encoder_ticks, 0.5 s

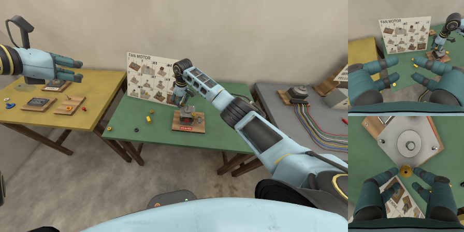R joints 65 12 -52 53 -129 98 84, 600 -132 941, 0 1 -100, -59 81 0, 28, tips 18 -23 131, 19 22 131, -19 21 130, -19 -21 130. L joints 43 48 -5 120 -107 88 -85, 523 225 1237, 67 -47 -57, -58 -82 0, 24, tips 19 20 109, 19 -20 109, -19 -20 109, -19 20 109. Torso joints 751. Base. Camera 128 -12 1443, 60 -11 -79, -17 -99 0
2785,2181,1451,2657,583,3158,3007,28,18,-23,131,19,22,131,-19,21,130,-19,-21,130,2542,2599,1994,3413,836,3045,1084,24,19,20,109,19,-20,109,-19,-20,109,-19,20,109,751,0,0,2048

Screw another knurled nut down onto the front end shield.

2790,2203,1408,2697,623,3152,2715,29,18,-23,131,19,22,131,-19,22,131,-19,-22,131,2542,2599,1994,3414,836,3045,1084,24,19,20,109,19,-20,109,-19,-20,109,-19,21,109,751,0,0,2048
